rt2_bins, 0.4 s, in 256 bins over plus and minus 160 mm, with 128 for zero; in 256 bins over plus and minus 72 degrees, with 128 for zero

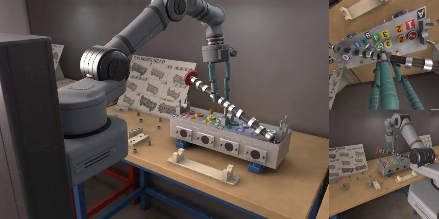R 666 -64 1021, -5 -18 -98, -38 91 -14, 40. Base. Camera -318 -538 1359, 75 56 -34, 60 -80 0

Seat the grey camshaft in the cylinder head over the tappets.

0 130 132 115 122 130 128 216 128 128 128
